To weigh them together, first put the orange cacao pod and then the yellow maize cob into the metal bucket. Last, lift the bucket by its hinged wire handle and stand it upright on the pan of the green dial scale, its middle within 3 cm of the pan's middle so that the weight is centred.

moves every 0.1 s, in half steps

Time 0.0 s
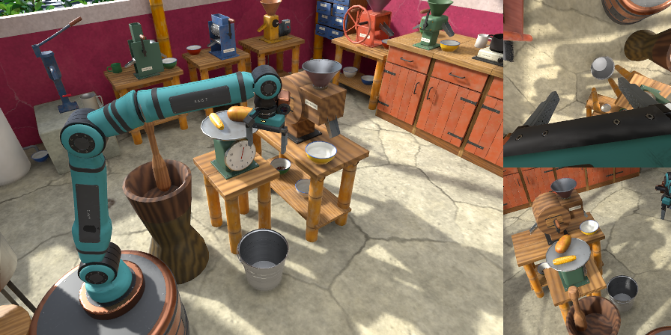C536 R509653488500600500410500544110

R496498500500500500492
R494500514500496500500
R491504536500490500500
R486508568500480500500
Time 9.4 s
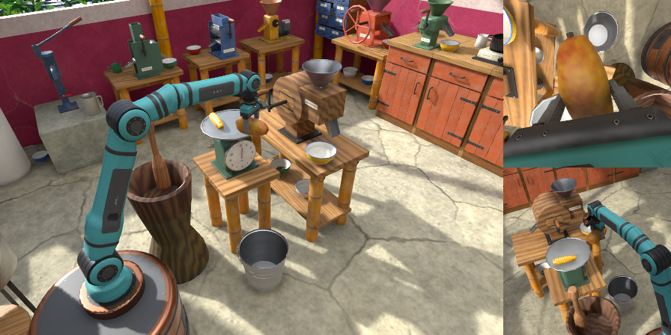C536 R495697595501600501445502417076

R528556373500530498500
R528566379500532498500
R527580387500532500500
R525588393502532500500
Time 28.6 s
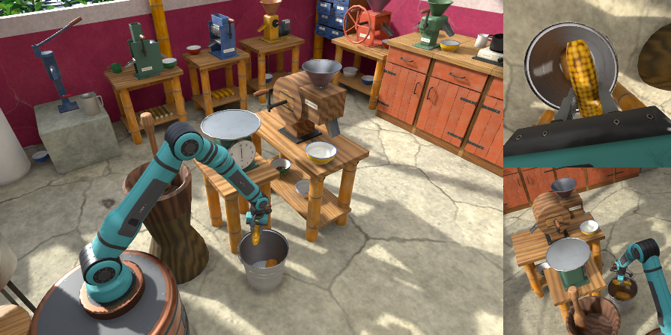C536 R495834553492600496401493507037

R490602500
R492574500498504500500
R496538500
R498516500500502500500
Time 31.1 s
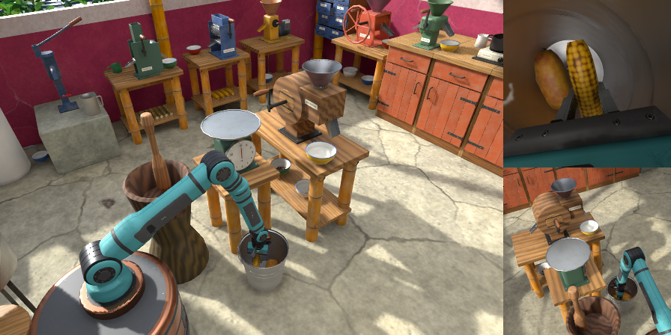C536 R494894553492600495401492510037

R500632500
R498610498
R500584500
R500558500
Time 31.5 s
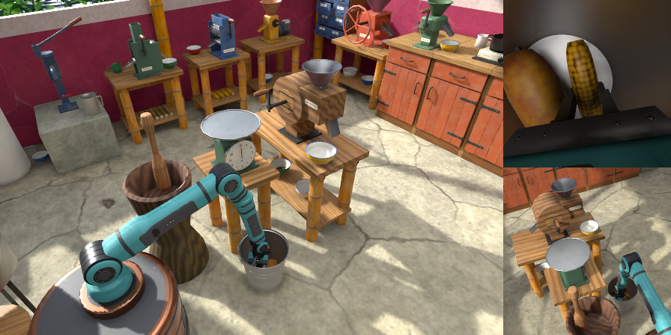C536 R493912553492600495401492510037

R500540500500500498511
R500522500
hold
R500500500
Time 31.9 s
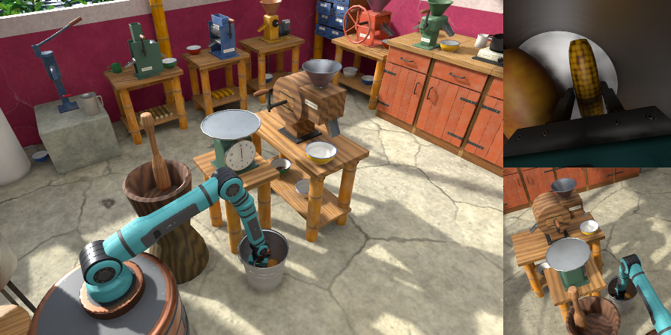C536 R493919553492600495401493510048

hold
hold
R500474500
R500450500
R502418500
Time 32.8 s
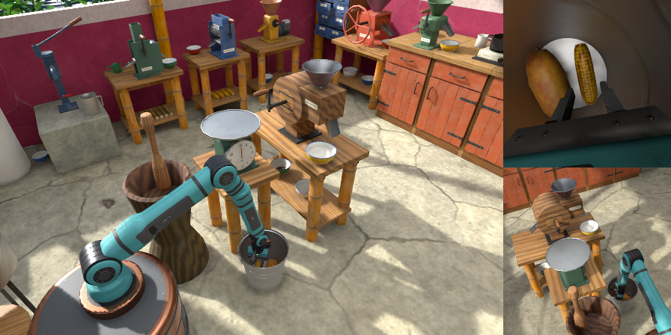C536 R494899553493600496401493510048

R498356508504508494496
R497362518508518488500
R497370526513524482500
R497376530517532478500
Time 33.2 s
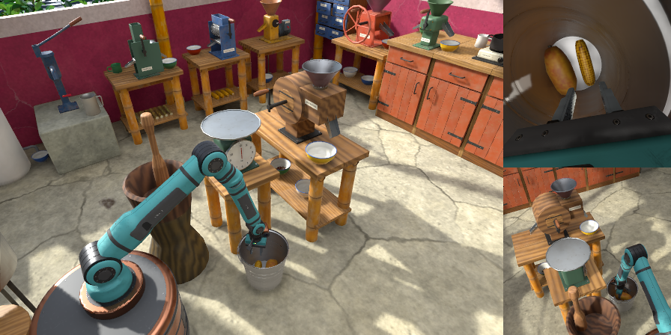C536 R493876556498600500402498518044

R495382532519534475500
R491392536521534475500
R485404540523534475500
R475426541523532479500
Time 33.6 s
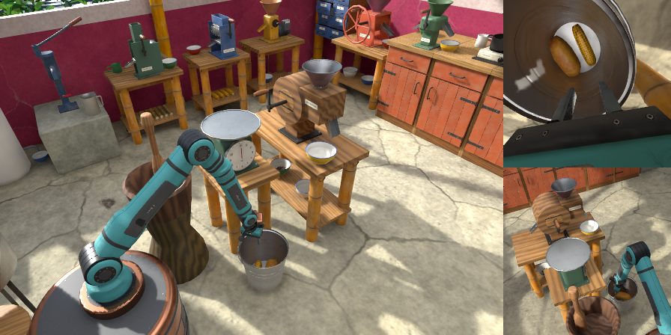C536 R492857562516598512409510539044

R467446541523528481500
R457464545522526485500
R446480552526524487500
R440490554526522489500
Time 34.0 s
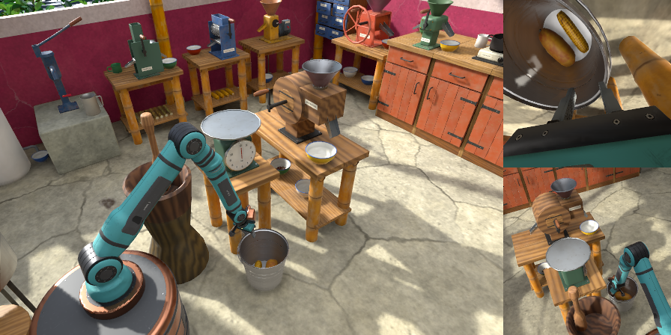C536 R485851570527594521417512554044

R445496548524518493500
R461498535516512494500
R477498517510508496500
hold
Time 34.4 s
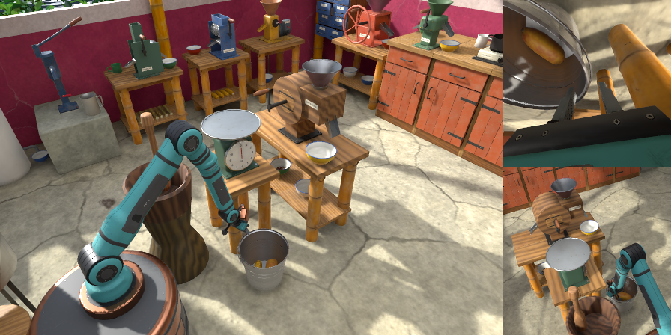C536 R479851575531591527421509561044

hold
hold
R502520500500500502500
R506542500500502502500
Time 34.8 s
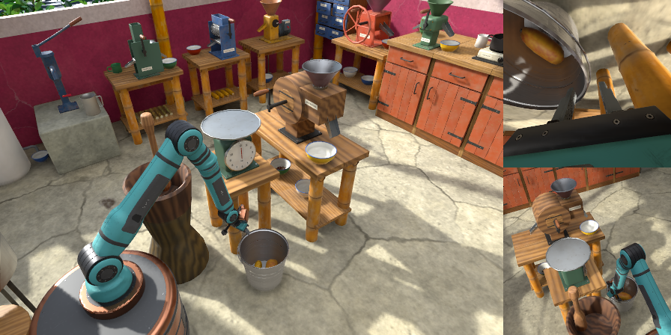C536 R479853575532591528422509562044

R508568498
R508576496502502500500
R508572494
R506558492
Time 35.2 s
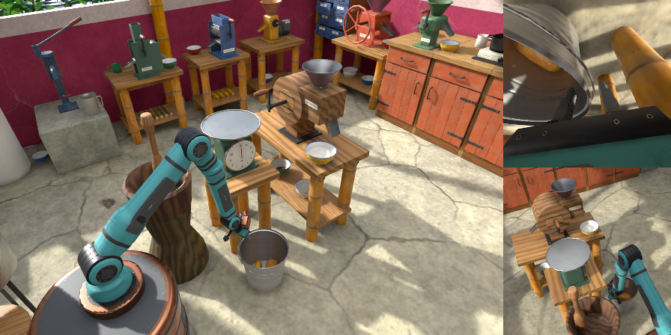C536 R480865575531591528422508562044

R508532492
R510504490
R510480490500502500500
R508464492
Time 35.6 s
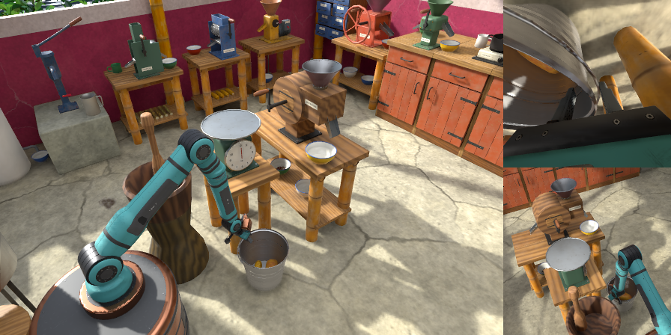C536 R482866573532591528423508563044

R504454494500502500500
R504448494500502500500
R504442490500504500500
R506442486500506500500
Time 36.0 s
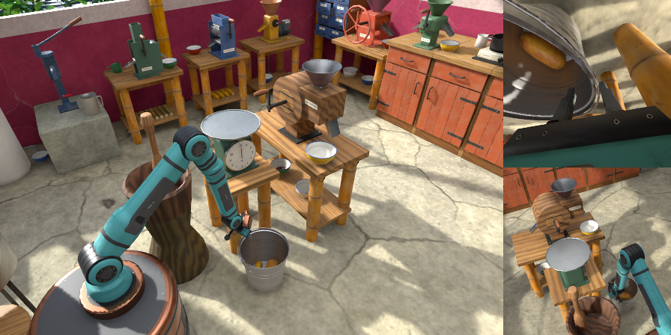C536 R482859572532591527424507564044

R509438482502508500500
R511438478502508500500
R517434474502512502500
R523436469504514502500
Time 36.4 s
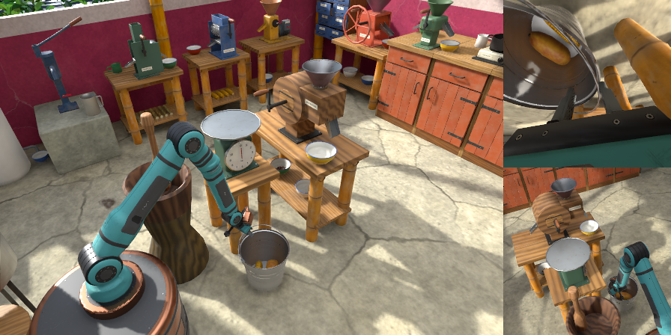C536 R484849569532591527427506568044

R531436467504518502500
R537440463506522502500
R551440457506526502500
R565444450508528502500
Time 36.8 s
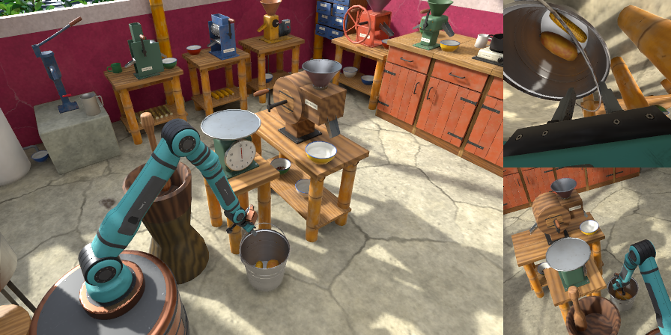C536 R491839563534590526436502577044

R582452446506528500500
R590466449506526498500
R583482460502520498500
R567494472500512496500
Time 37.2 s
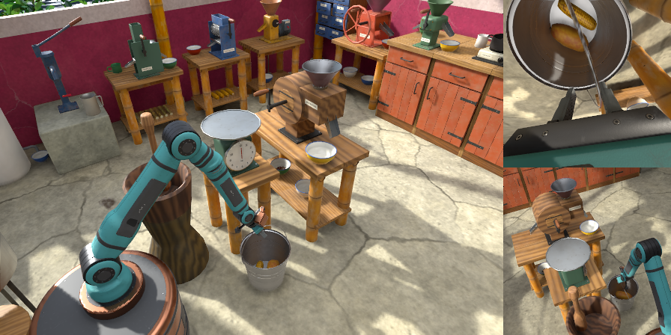C536 R503834556538590524447500585044

R540500485
R520500493
hold
R500496500500500500460
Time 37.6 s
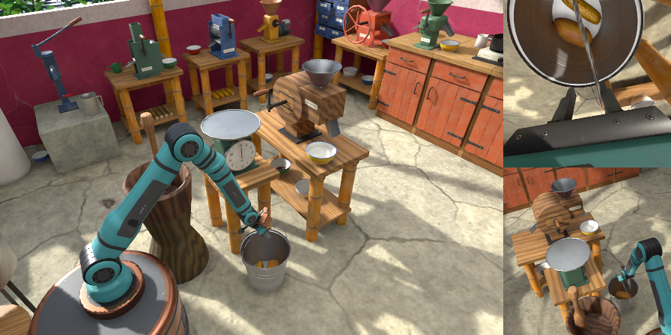C536 R509835554539589522449501586042

R500496500500500500460
R498496500500500500468
hold
R498496500
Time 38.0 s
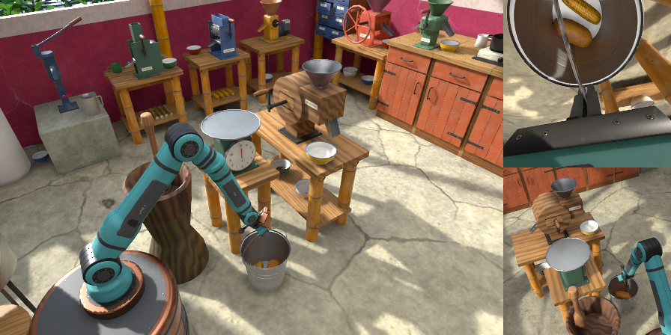C536 R509834554539589522449501586004

R498486500
R498472500
R500456500
R500438500
R500434498
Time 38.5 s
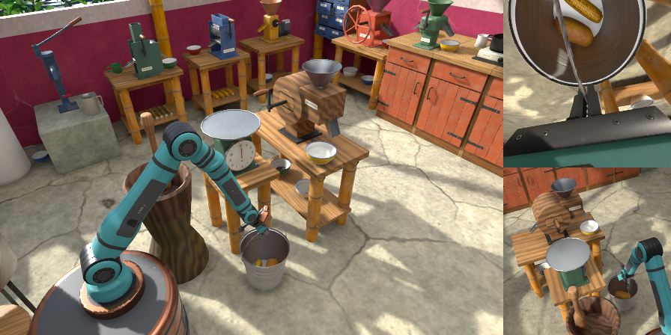C536 R509831554539590522449501586004

R496430498
R496448496
hold
hold
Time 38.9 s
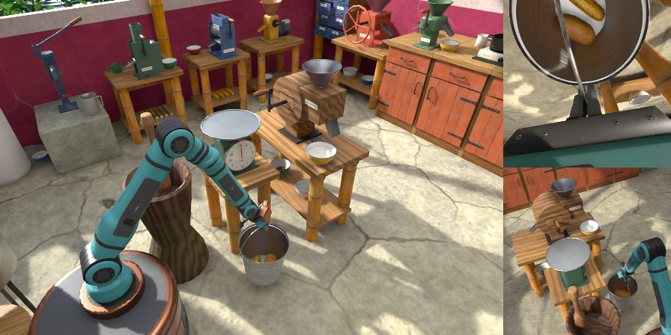C536 R509823554539589522449501586004

hold
R498464498
R498440498
R498412500
